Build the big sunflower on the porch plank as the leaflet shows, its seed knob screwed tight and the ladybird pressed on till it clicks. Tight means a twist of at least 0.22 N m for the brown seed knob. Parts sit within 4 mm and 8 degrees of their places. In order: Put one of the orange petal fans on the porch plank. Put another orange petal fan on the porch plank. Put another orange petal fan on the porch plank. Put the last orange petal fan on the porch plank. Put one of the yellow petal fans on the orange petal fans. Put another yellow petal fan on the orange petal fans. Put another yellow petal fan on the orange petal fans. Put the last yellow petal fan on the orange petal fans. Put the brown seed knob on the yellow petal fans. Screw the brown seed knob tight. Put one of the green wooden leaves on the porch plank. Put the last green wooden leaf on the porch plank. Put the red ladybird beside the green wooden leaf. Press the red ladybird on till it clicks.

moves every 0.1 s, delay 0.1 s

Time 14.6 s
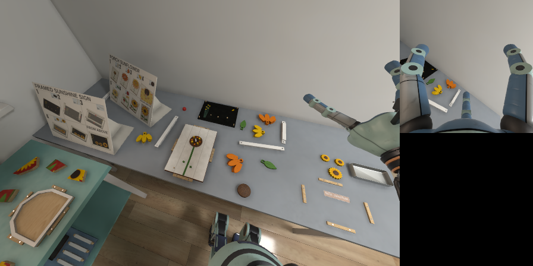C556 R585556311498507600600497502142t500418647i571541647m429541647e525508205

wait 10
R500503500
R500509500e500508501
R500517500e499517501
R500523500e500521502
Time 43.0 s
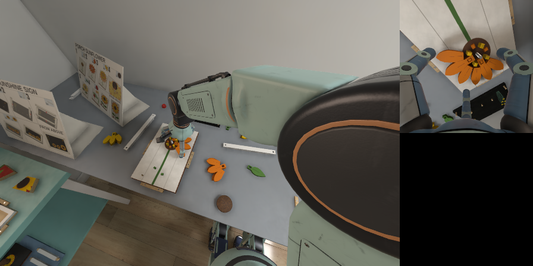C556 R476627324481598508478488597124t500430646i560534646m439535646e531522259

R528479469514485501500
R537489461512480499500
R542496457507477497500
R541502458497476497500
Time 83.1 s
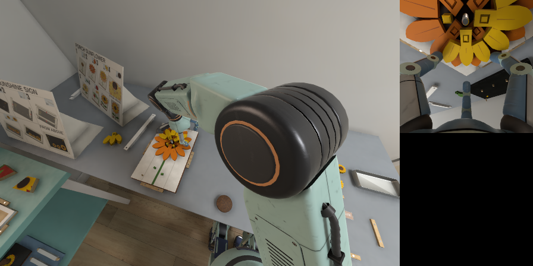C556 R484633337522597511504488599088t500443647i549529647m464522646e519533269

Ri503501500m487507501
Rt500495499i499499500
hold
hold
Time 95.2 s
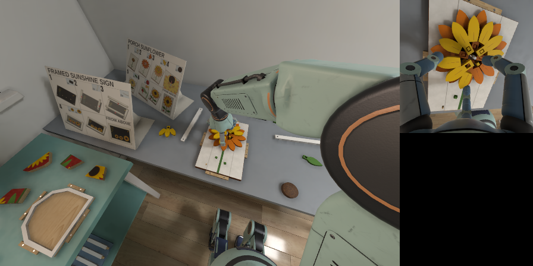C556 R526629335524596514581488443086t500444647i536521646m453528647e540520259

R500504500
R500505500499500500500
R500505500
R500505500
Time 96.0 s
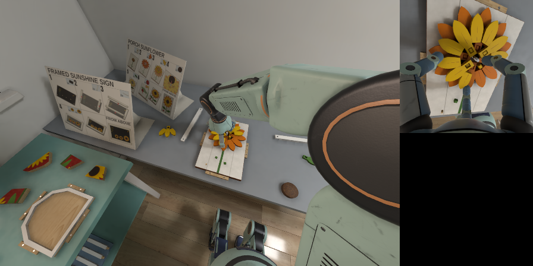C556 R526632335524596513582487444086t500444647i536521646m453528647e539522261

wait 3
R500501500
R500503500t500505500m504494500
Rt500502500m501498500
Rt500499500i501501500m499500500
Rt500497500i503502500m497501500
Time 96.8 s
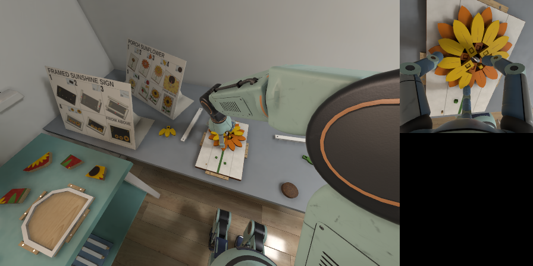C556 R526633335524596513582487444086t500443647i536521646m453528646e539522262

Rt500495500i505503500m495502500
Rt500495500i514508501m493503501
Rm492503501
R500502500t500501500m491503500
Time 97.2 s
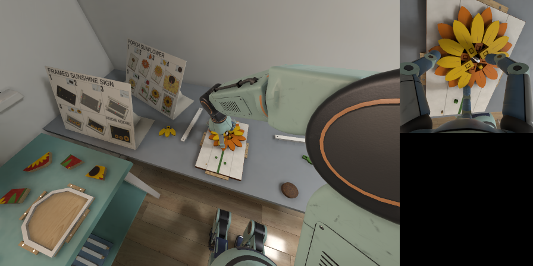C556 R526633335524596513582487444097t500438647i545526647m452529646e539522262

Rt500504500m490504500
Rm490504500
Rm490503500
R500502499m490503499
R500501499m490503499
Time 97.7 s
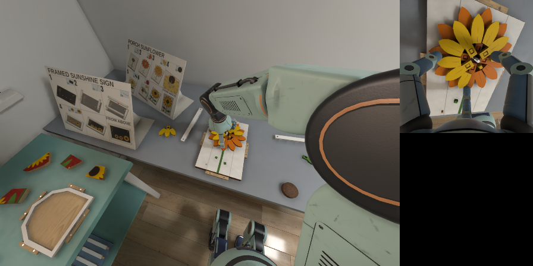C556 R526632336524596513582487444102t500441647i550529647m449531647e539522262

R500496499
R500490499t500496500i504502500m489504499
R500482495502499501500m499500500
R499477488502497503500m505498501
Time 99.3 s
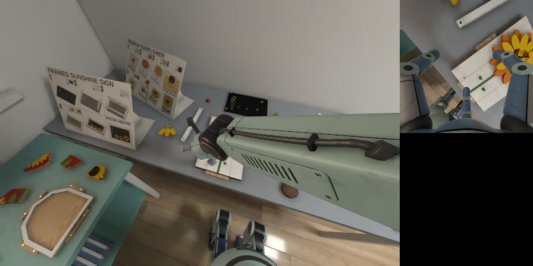C556 R497618311484592537598510518109t500437647i554531647m446531647e550508230

R455504542499489492500
R458504542498491492500
R459505542498492492500
R458506543498492492500
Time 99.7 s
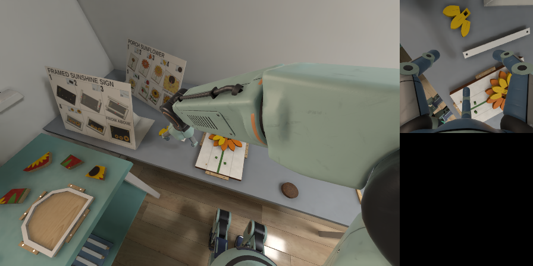C556 R478620329490594532594498534109t500437647i554531647m446531647e535515249

R459509542498492492500
R462511539498492492500
R470515531498494494500
R479518522499496496500
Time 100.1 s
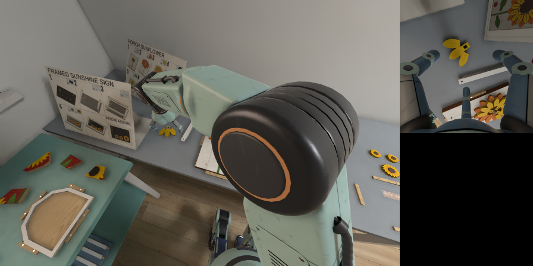C556 R462624346499596526589489545109t500437647i554531647m446531647e518531266

R489516512
R496513504
R500507501
hold
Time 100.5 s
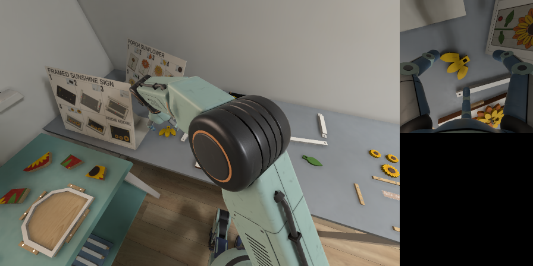C556 R457631351500597526587487547109t500437647i554531647m446531647e511540272

R501500500500500500500
hold
R500500500
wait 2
R500504500
R499508501
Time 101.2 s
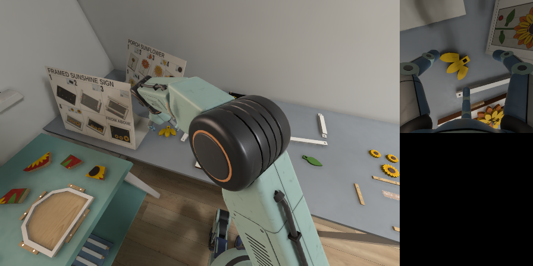C556 R458631351500597526587487547109t500437647i554531647m446531647e511540272

R499512501
R500515500
R501515500
R500512500
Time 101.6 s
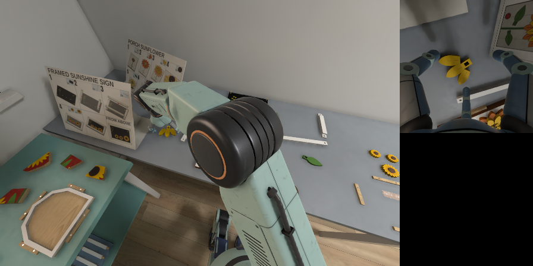C556 R458637351501597526587487547109t500437647i554531647m446531647e510542274

R500509500
R500505500
R500503500
hold
hold
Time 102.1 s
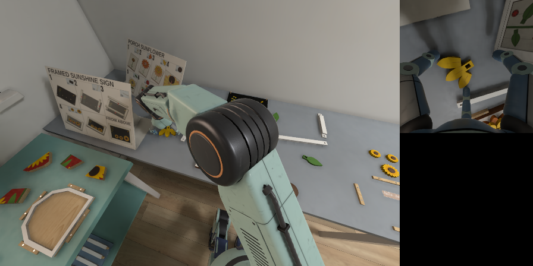C556 R458640351501597526587487547109t500437647i554531647m446531647e509543275

Rt500505500i495497500m505497500
Rt500511500i490494500m510494500
Rt500511500i490494500m511493500
Rt500508500i490494500m511493500
Rt500496500i499500500m503497501
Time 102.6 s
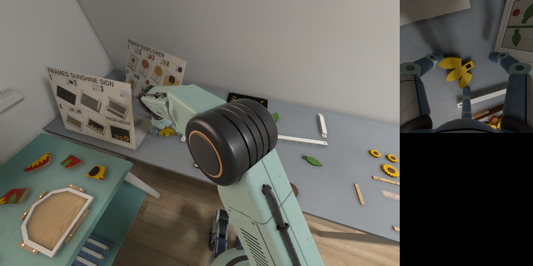C556 R458640351501597526587487547094t500445647i546526647m451529646e509544275

Rt500499500i497498499m506494500
Rt500501500i498499500
Rt500508500i494497500m507493500
Rt500509500i495497500m507493500
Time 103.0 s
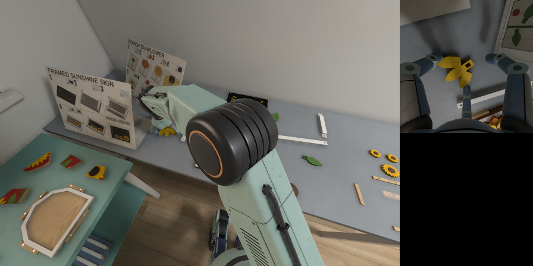C556 R458640351501597526587487547091t500442647i542524646m454528646e509543275

Rm507492500
Rt500507500
R500499501m507491500
R499494501
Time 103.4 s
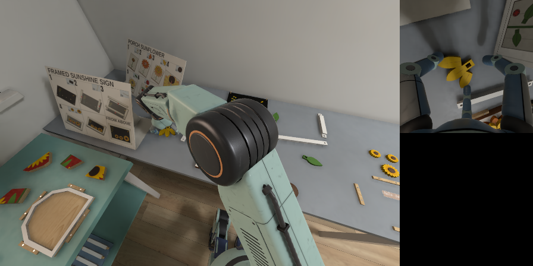C556 R458640351501597526587487547086t500444647i537521646m454529646e509543275

R500487500
R503474499501499501500
R508464498502499502500i499500500m506490500
R521462495506496505500
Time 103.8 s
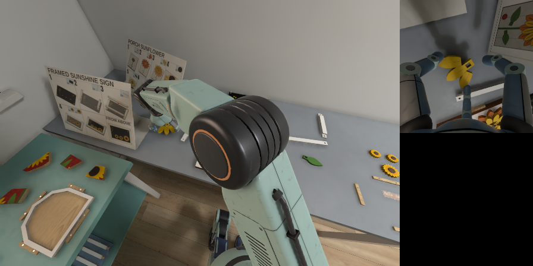C556 R458632351499596527587487548086t500444647i537521646m454529646e511541273

R535468491509493508500
R549477488512491509500
R557488487513491508500
R561495486510491504500
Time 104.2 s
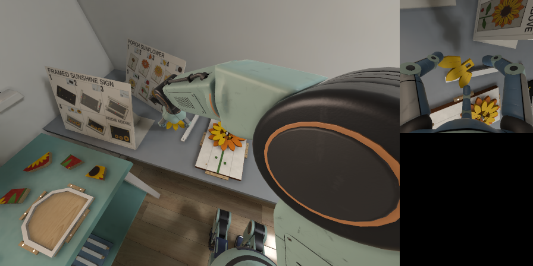C556 R474620347485590540583489555086t500444647i536521646m453528647e527524262

R560499486506491499500
R559501487503492494500
R558502487500493491500
R559503487497493490500
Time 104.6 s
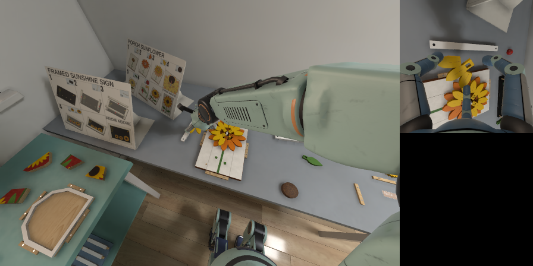C556 R500619341481587546574482564086t500444647i536521646m453528647e542515249

R560504488494492490500
R558505489490491492500
R555507489487492494500
R544510492489493496500
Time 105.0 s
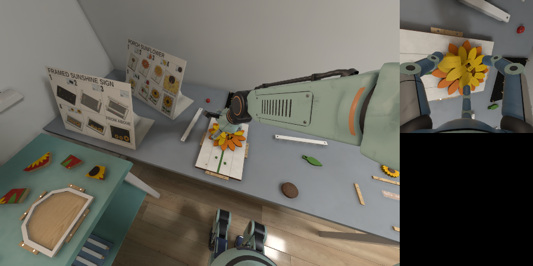C556 R525621335486593534563481575086t500444647i536521646m453528647e549512244

R532514494491495497500
R517515497494497498500
R506514499
R500508500
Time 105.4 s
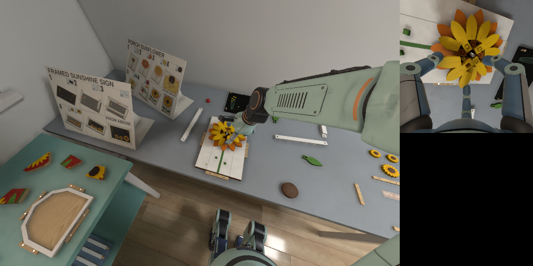C556 R537627332487596523558488581086t500444647i536521646m453528647e551514247

R499503500
hold
hold
hold
R499500499501500499500
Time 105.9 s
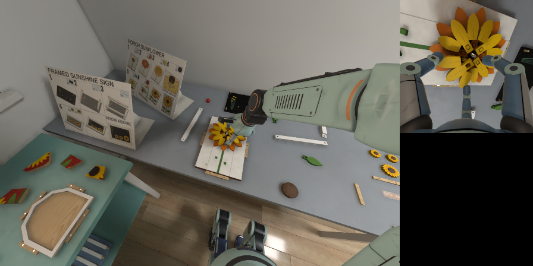C556 R537628332488597523558488581086t500444647i536521646m453528647e551515249

R498501499502499499500
R498501499
R498501499501499500500
R499503499
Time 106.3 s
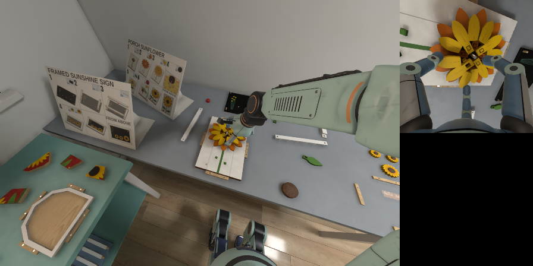C556 R536628332488596525557486581086t500444647i536521646m453528647e551514248

R499504500
R500505500
R500505500
R500505500
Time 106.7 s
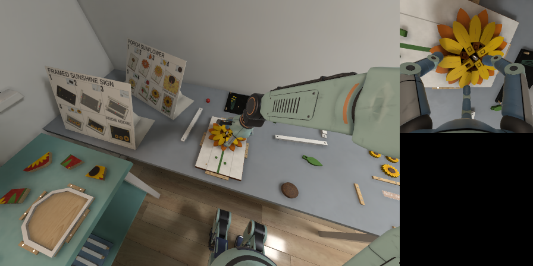C556 R536630332488596525556486581086t500444647i536521646m453528647e551515249

R500505500
R500504500
hold
hold
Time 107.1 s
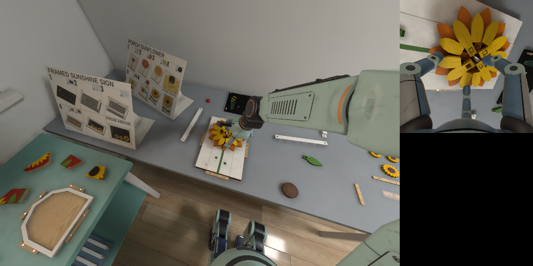C556 R536632332488596525556486581086t500444647i536521646m453528647e551515250

hold
R501500500
hold
hold
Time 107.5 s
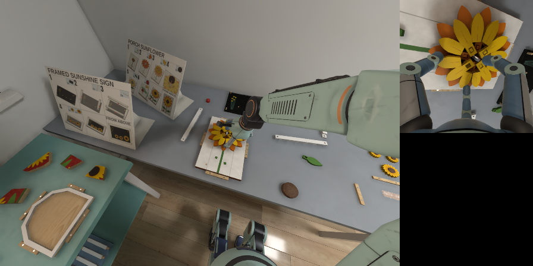C556 R536632332488596525556486581086t500444647i536521646m453528647e551515250

hold
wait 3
R500502500t501512499i494496498m513487498
R500503500i492495498m513489498
Rt500504500i499499500m504496500
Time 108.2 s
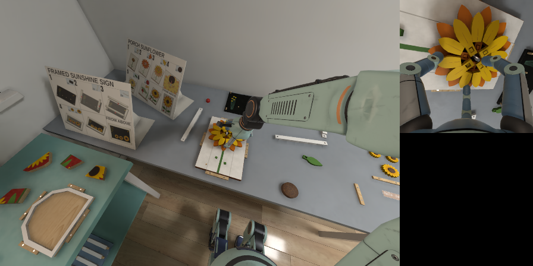C556 R536633332488596525556486581083t500445647i533519645m454528646e551515250

Rt500498500i506503501m498500500
Rt500496500i509505501m495501500
R499501500t500494500i508505501m494501500
Rt500493500i515509500m492502500
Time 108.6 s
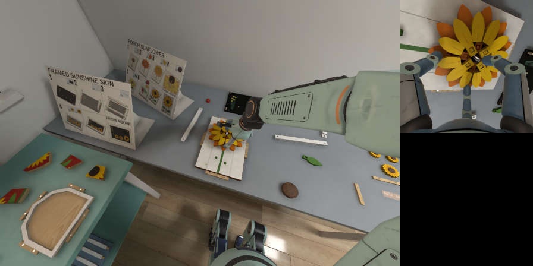C556 R536633332488596525556486581089t500442647i537521646m452530646e551515250

Rm495501500
Rt500495500i509505500m500499500
hold
Rm502498500
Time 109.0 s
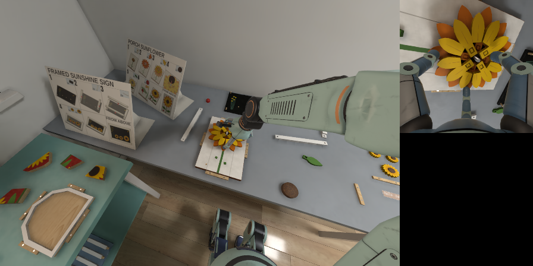C556 R536633332488596525556486581105t500437647i550529646m448530646e551515250

Rm501499500
Rt500498499
R500499500
R500493499
R501486499t500508500i495497500m506497500
R505479495502499499500t500516501i490494500m511494500
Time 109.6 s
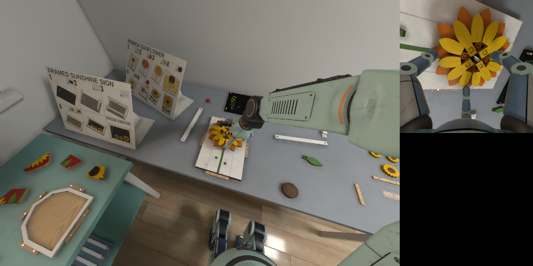C556 R536631332488596525556486581106t500435646i551529647m449529646e551515250

R510475488504498497500i490494500m511494500
R521477475507495493500t500509500i496497500m505497500
R533484462509492489500t500504500i496498500m504498500
R539491456507491487500t500504500
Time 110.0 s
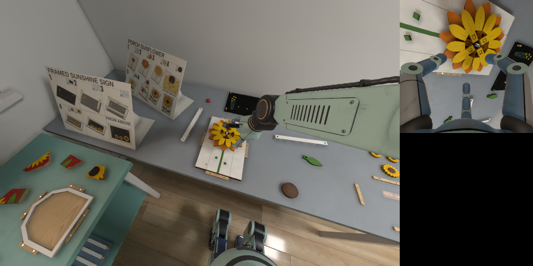C556 R543621324493594532550475583080t500451647i542524647m459524646e552510237

R540495455504491488500t500499500i499500500m501499500
R542498454500491488500t500505499i493496499m507496499
R543501454495490489500t500501500i499499500m501500500
R544503454490489491500t500507499i493496499m507496499
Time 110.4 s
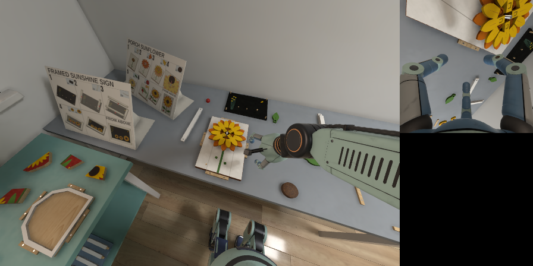C556 R561619304504593537533464587072t500454646i537522646m463521646e551506216

R544505455487490494500t500500501i502501500m497501500
R543509456483490498500
R541512459479489501500m496502501
R535518466480491503500t500499500
